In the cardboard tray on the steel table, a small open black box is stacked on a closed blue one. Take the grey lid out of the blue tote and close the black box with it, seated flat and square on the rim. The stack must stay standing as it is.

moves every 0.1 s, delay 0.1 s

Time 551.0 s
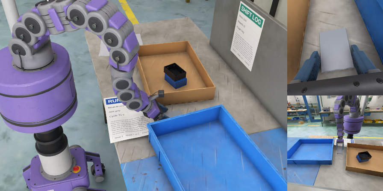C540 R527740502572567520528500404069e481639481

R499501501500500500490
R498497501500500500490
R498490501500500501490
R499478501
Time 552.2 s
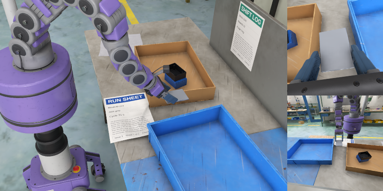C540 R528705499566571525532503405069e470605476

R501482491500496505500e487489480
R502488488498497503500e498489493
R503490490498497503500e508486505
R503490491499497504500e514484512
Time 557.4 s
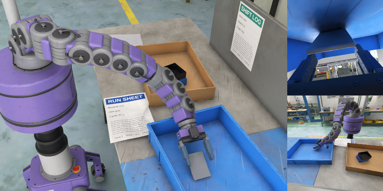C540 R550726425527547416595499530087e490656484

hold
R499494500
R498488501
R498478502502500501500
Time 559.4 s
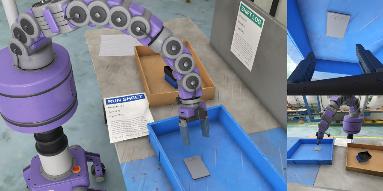C540 R546710438515587452576521561088e495615484

R499498500491454525500
R499498500491454525500
R499498501492454525500
R498498501492454525500
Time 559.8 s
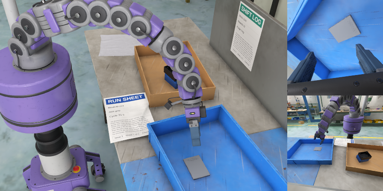C540 R546710437515587452508547588088e495615484

R498498501491454525500
R499498501491454525500
R499498501492455525500
R499498500492454525500
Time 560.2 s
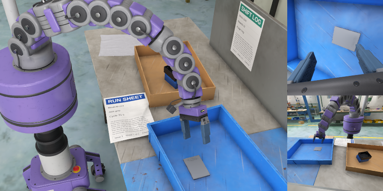C540 R546710438515587452434544561088e495615484

R499498500492454525500
R499498500492458522500
R499498501493462520500
R498498501494469517500
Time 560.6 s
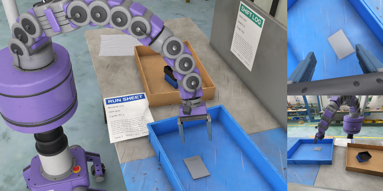C540 R546710437515587453401517501088e495615484

R499498501495476513500
R499498501497486507500
hold
hold
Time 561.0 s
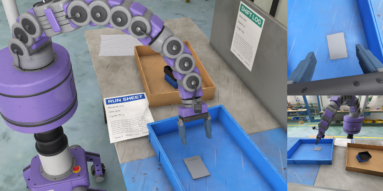C540 R546710438515587452404500470088e495615484

hold
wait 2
R498498502
hold
hold
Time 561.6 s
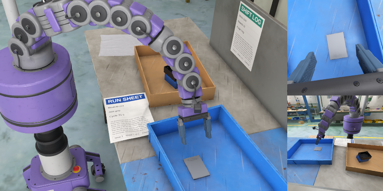C540 R546710438515587452404500471088e495614484

hold
R500503496
R502510490
R504520484500499500500
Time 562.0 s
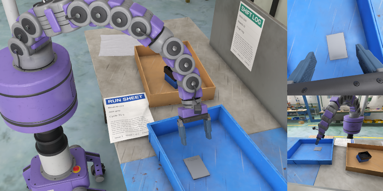C540 R546711437515587452404500471088e495615484

R505529482
R503536484
R503537486
R502534490
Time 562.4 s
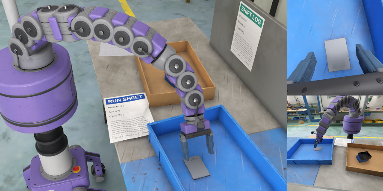C540 R548725429514587453405499470088e497628477

R500529493
R500520497
R499514499
R498509500
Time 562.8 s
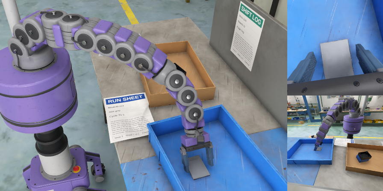C540 R549736426515587452405500470088e498642474

R498504501500500500500
hold
hold
hold
R499498500500500500460
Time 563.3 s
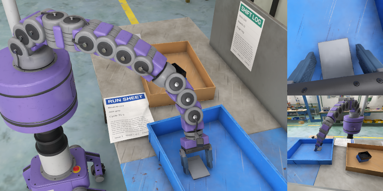C540 R549739426514587452405500470088e498644473

R499498500500500500460
R499498501500500499460
R499498501500500499460
R499498501500500500460
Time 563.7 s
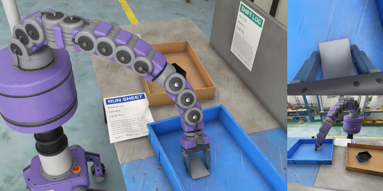C540 R549739426515587453405500470069e498644473

R499498501500500500490
R499494501500500500490
R499486500500500500490
R499473500
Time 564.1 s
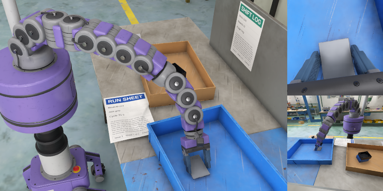C540 R549737426515587453405500470069e498644473

R498459501
R498449504
R498444508
R496451519500499501500
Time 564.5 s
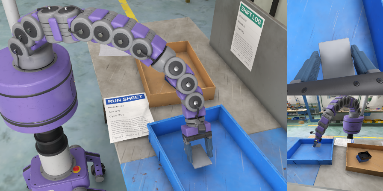C540 R549719427516587453405501470069e497629475

R494463535
R493473548500499501500
R491483555500498501500
R491487556500498501500
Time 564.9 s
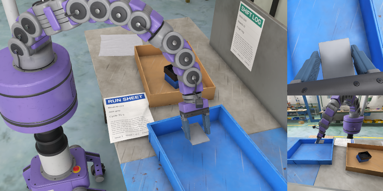C540 R547705443517586452405500467069e495612486

R491491556500498501500
R492492557501498500500
R491495557501498500500
R491495558501497500500
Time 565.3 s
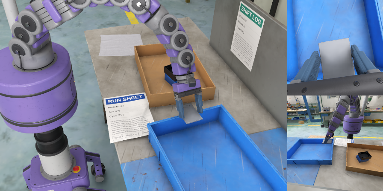C540 R543702467518586453407500464069e493604506

R491495557500497501500
R491496558500498501500
R491497557501498500500
R491497558501498500500
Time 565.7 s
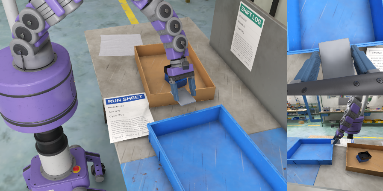C540 R540701491520586453408500461069e490601525

R491497558500498501500
R491498558500498501500
R490498557501498500500
R490498556501498500500
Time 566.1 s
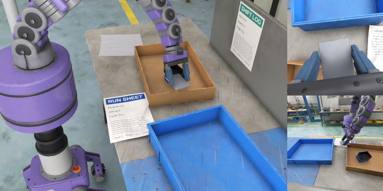C540 R537700515521586454409499458069e485601544

R490498557500497500500
R491499556e485509534
R491499556501498500500e487510531
R490502554501497500500
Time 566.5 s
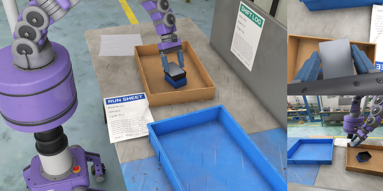C540 R533700540522586454411499455069e479602561

R490502555
R490502554501498500500
R490504554501498501500
R490506553501498500500
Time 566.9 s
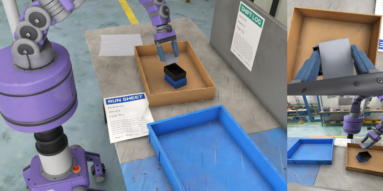C540 R529701565524586456412500452069e474606574

R490510552501498500500
R490518548501498500500
R492527542501498500500
R495533530
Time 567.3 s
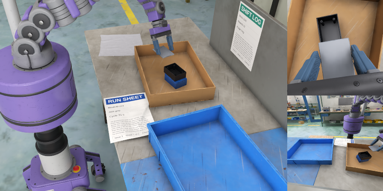C540 R526708587525586456414499450069e473616583

R498535514
R500530501
R502519496
R501510495
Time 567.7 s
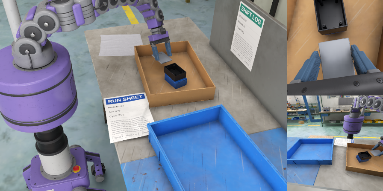C540 R525722593525587457414499449069e476631587

R500505497
R500502498
hold
hold
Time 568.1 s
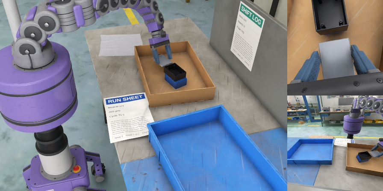C540 R526724593525587457414500449069e477634586

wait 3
R500498498
R500498497
hold
hold
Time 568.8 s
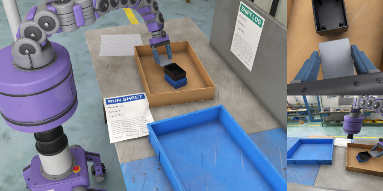C540 R526724592525587457414500449069e477633586

hold
R500498497
R502498495
R503498492
R503499491
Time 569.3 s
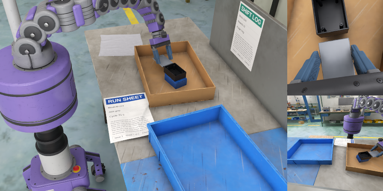C540 R527724591525587457414500449069e477633585

R503499492
R502499494
R501498495
R501498495
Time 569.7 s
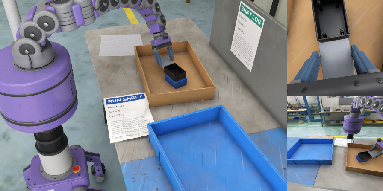C540 R528724588525587457414500449069e478632584

R501498495
R501498495
R501498495
R502498495
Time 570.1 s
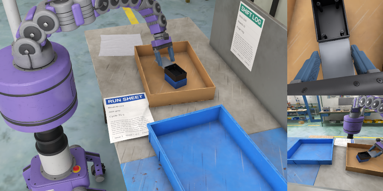C540 R529724586525587457414500449069e479632583

R501498496
R500498497
hold
hold
R498496502
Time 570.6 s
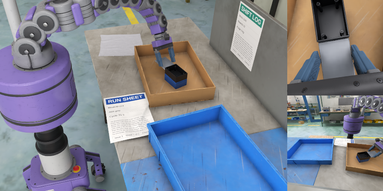C540 R529724585525587457414500449069e479631582

R496492504
R496484504
R498475501
R502471495
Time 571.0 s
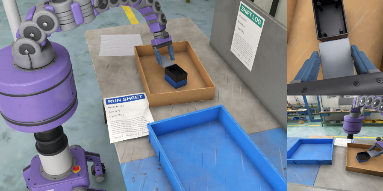C540 R528721587525587457414500449069e478629583

R506471488
R510478480
R513484476
R513491476
